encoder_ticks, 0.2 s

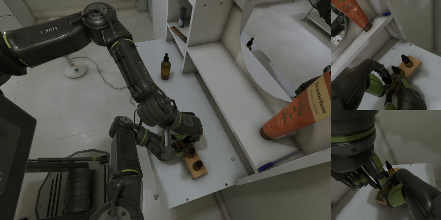R joints 86 -2 -117 92 -151 104 19, 550 17 39, 84 24 -48, 27 -96 0, 7, tips 15 33 123, 16 65 125, 7 45 62, -10 43 56, -22 41 51. L joints 97 19 -103 92 59 -70 80, 556 17 69, 0 1 -100, -100 5 0, 14, tips 16 -30 124, 24 -60 125, 6 -59 125, -10 -41 59, -21 -40 54. Torso joints 278. Base. Camera 428 -161 594, 13 50 -86, 98 -19 4
3024,2030,715,3090,332,3234,2264,7,15,33,123,16,65,125,7,45,62,-10,43,56,-22,41,51,3148,2261,880,3099,2718,1255,2954,14,16,-30,124,24,-60,125,6,-59,125,-10,-41,59,-21,-40,54,278,0,0,2048

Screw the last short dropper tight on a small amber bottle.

3021,2028,712,3087,333,3233,2262,0,17,72,102,25,19,96,7,45,62,-10,43,56,-21,41,51,3155,2323,864,3093,2818,1452,2631,0,16,-41,122,23,-53,124,6,-55,123,-10,-41,58,-21,-40,53,279,0,0,2048
